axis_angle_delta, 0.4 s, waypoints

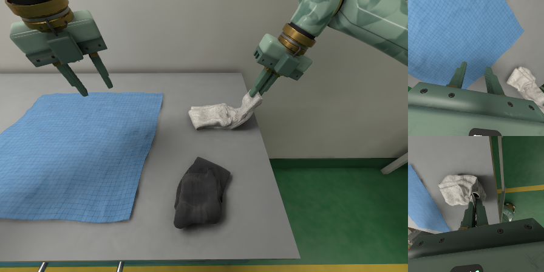R 641 -136 240, 0 38 -93, -1 -93 -38, 5. L 584 230 296, 14 0 -99, 49 -87 7, 40. Base. Head 0 48. Camera 268 0 487, 67 0 -74, 0 -100 0

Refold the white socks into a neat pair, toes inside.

right position: 0.0 9.1 -1.1; rotation: -1.00 0.03 0.02 24.2; gripper: 0.0
left position: 0.0 0.0 0.0
base: 0.0 0.0 0.0
head: 0.0 0.1
